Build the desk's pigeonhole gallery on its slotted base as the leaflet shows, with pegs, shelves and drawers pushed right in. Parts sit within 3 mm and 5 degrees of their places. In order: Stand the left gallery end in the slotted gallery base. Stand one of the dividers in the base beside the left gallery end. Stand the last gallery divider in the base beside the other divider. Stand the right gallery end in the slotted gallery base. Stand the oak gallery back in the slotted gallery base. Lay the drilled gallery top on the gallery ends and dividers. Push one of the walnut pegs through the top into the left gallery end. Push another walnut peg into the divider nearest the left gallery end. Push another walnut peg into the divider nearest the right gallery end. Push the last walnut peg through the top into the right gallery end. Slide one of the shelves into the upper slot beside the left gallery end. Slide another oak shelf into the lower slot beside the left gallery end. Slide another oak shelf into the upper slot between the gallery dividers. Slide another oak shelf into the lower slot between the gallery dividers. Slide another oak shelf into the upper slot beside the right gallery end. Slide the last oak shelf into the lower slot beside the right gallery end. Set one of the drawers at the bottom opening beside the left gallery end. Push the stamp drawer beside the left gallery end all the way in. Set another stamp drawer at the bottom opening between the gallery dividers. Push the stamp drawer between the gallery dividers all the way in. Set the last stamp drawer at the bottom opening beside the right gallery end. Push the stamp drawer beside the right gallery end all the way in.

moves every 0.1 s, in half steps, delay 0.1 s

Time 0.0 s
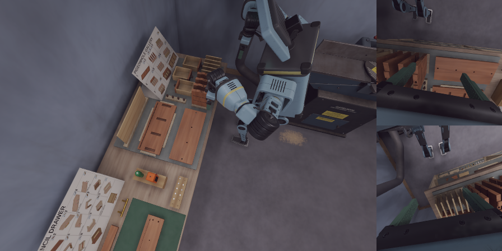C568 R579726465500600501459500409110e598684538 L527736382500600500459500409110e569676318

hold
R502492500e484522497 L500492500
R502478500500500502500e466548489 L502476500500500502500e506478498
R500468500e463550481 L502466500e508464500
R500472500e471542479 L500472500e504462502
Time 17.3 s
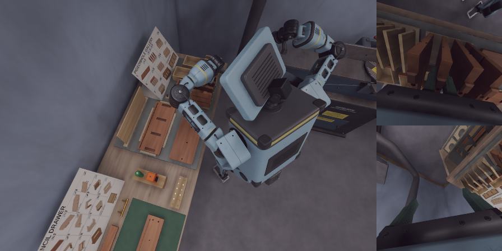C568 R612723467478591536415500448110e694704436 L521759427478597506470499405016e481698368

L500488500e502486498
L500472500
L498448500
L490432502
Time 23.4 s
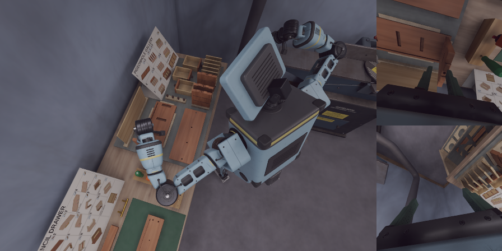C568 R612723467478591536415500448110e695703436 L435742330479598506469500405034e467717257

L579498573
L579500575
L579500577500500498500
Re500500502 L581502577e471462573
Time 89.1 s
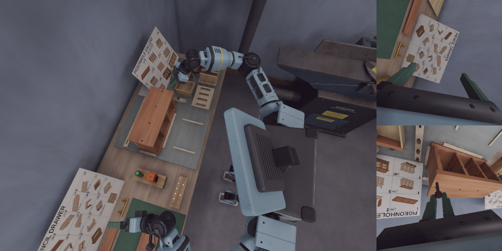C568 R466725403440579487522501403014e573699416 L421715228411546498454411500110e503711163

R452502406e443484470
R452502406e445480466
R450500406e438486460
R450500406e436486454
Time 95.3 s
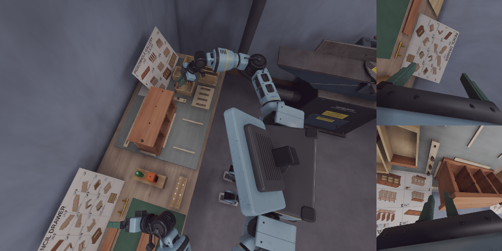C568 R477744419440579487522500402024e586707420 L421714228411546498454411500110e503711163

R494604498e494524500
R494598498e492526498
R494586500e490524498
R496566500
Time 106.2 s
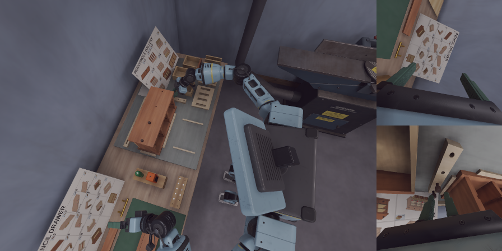C568 R463780422440579487522501402024e571720415 L421714228411546498454411500110e503711163

R490524498
R494512500
hold
hold
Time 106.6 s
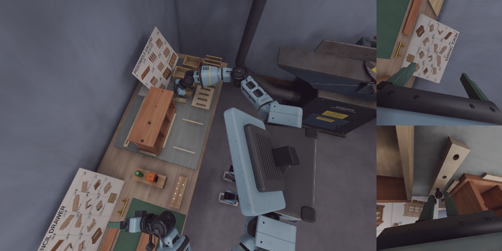C568 R461784421440579487522501402024e568723414 L421714228411546498454411500110e503711163

R500500500500500500476
hold
hold
hold
R500498500
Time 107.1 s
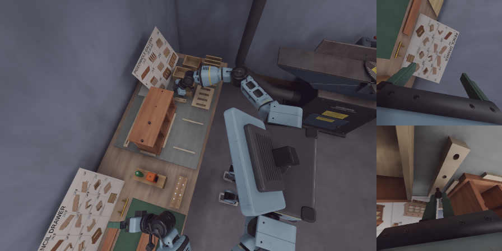C568 R461784421440579487522501402014e568723414 L421714228411546498454411500110e503711163

R500486500
R500472500e502482504
R500458500e504474506
R500444500e506472506
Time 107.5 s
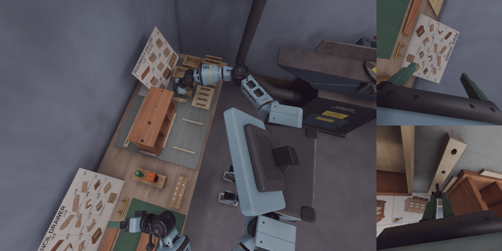C568 R461780421440579487522501402014e568721414 L421714228411546498454411500110e503711163

R502422502e508468506
R502406502e510462504
R502398502e506460502
R502394502e502462502
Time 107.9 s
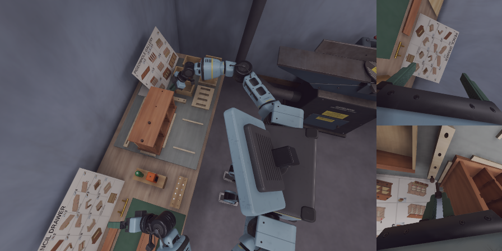C568 R461762422440579487522501402014e570714415 L421714228411546498454411500110e503711163

R502394502e500458498
R500394500
R494392490
R489410476
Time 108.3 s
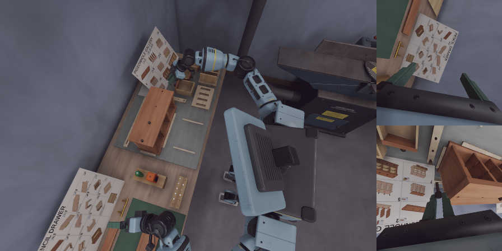C568 R461735421440579487522501402014e569702414 L421714228411546498454411500110e503711163

R474434447
R461466419e467472479
R454490406e459476476
R454498404
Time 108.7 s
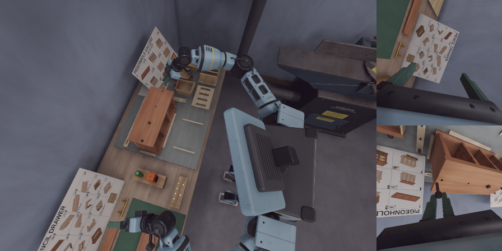C568 R455726408440579487522501402014e565698411 L421715228411546498454411500110e502711163

R454502404
R454508406
R459506415
R465510429e463490469
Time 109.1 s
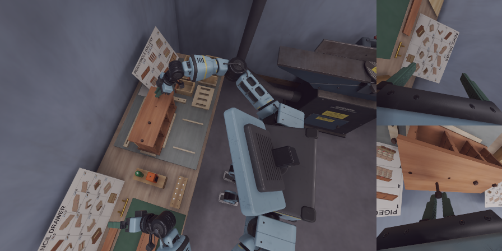C568 R445726387440579487522501402014e555695405 L421714228411546498454411500110e503711163

R480518459
R493522484
R500516498
R500510500
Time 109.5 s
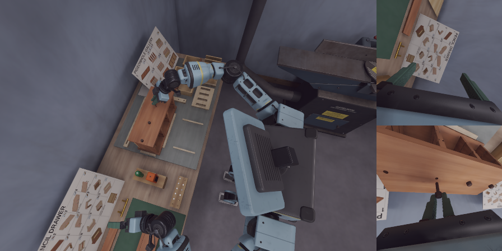C568 R441730379440579487522501402014e550695401 L421714228411546498454411500110e502711163

R500504500
hold
hold
hold
R500506500
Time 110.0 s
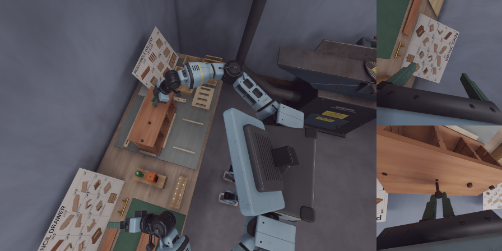C568 R441731379440579487522501402014e550696401 L421714228411546498454411500110e502711163

R502514500
R502518500
R500520500
R500526500
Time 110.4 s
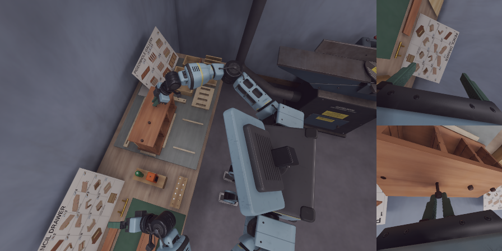C568 R441734379440579487522501402014e550697401 L421714228411546498454411500110e502711163

R500532500
R500528500
R500522500
R500510500
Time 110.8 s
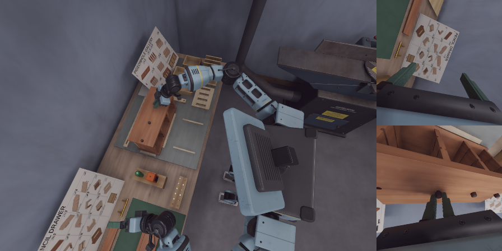C568 R441740379440579487522501402014e550700402 L421714228411546498454411500110e502711163

hold
hold
R500502500500500500510
hold
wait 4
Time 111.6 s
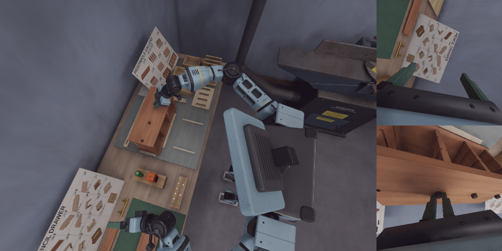C568 R441741379439579487522501402017e550700402 L421714228411546498454411500110e502711163

hold
hold
R502494500
R504484500
R508470510
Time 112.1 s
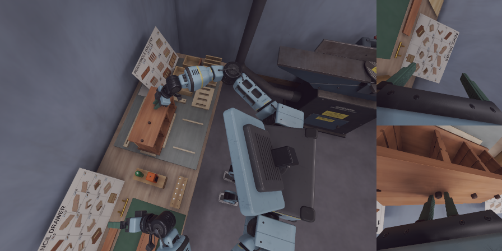C568 R442740379440579487522501402024e550700402 L421714228411546498454411500110e502711163

R515460525e518480509
R522466553e527486517
R529482579e533502525
R532496597e535510527
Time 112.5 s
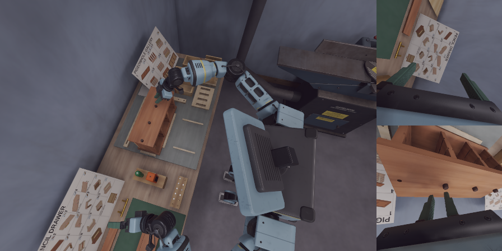C568 R445733388440579487522501402024e554697405 L421714228411546498454411500110e502711163

R532500603e535512525
R530500601e527510519
R530502599
R528514593
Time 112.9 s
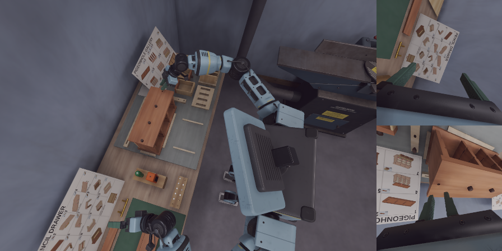C568 R453732410440579487522501402024e561700410 L421714228411546498454411500110e502711163

R525546583
R512568558
R501588526
R496602506e496538504
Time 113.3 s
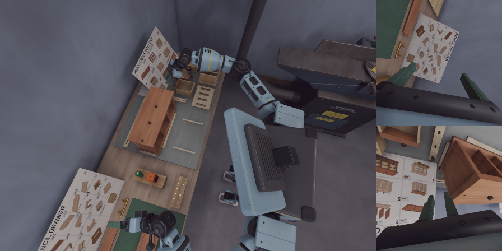C568 R457744425440579487522501402024e564706412 L421714228411546498454411500110e503711163

R494606500e494538500
R494598498e490540496
R494582498498500500500
R496566498
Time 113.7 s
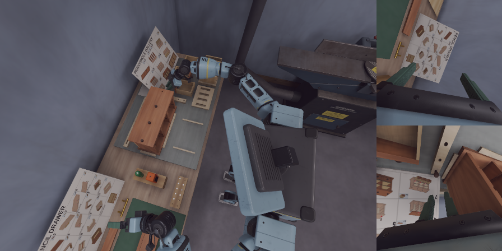C568 R456766425440579487522501402024e563714412 L421714228411546498454411500110e502711163

R498544500
R498524500
R500514500
R500506498
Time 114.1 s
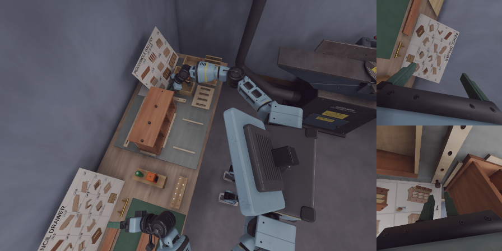C568 R455775425440579486522500402024e561720411 L421714228411546498454411500110e502711163

hold
hold
hold
R496508500
R490518498
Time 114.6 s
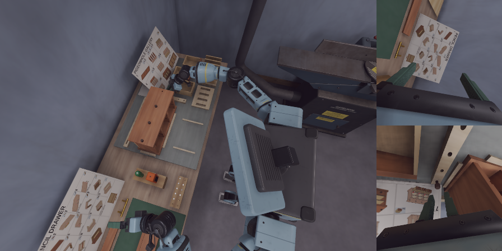C568 R455775425440579487522500402024e561720411 L421714228411546498454411500110e502711163

R486530497502500500500
R486534499
R486530499
R490522498
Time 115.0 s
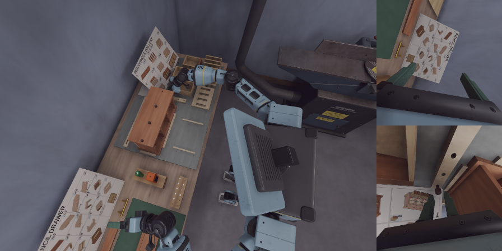C568 R452782425440579487522501402024e556724407 L421714228411546498454411500110e502711163

R494510498
hold
hold
R500500500500500500476
hold
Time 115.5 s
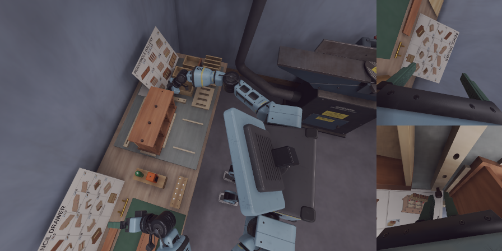C568 R451784424440579487522501402024e555725407 L421714228411546498454411500110e502711163

hold
hold
hold
R500488500
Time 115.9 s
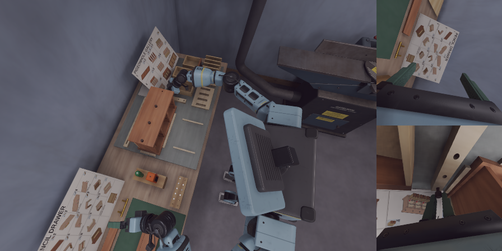C568 R451784424440579487522501402014e555725407 L421714228411546498454411500110e502711163

R500474500
R502458500
R504444500e512464512
R510426498
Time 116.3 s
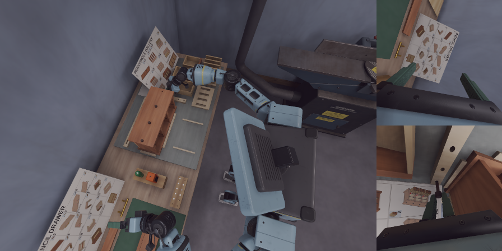C568 R451777424440579487522501402014e556723408 L421714228411546498454411500110e502711163

R518412495
R522402497
R522398497
R522398495e524450511
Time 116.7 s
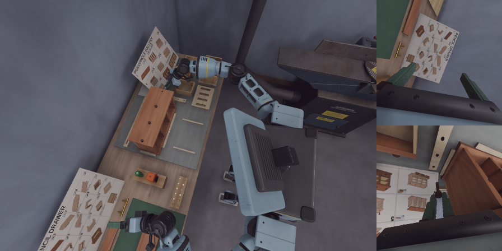C568 R455757424440579487522501402014e562713412 L421714228411546498454411500110e502711163

R522398493
R520396491
R511402484
R486428458
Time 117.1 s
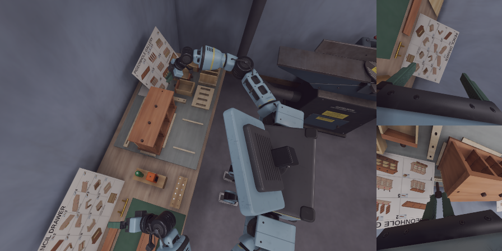C568 R460731421440579487522501402014e567701413 L421714228411546498454411500110e502711163

R462460435e467470477
R451490430
R458508442
R475520467
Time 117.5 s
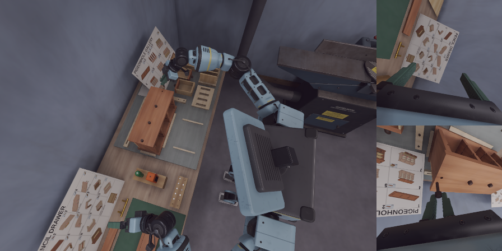C568 R452727409440579487522501402014e561697409 L421715228411546498454411500110e502711163

R490522488
R498518498
R500512500
hold
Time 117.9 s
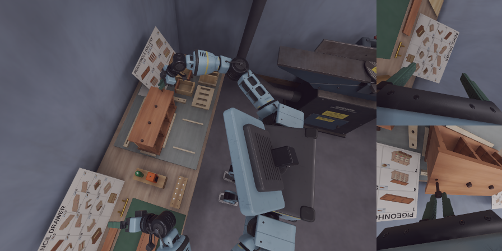C568 R449731406440579487522501402014e559699408 L421714228411546498454411500110e502711163

hold
hold
R500504500502500502500
R502508500504500502500
R502514500
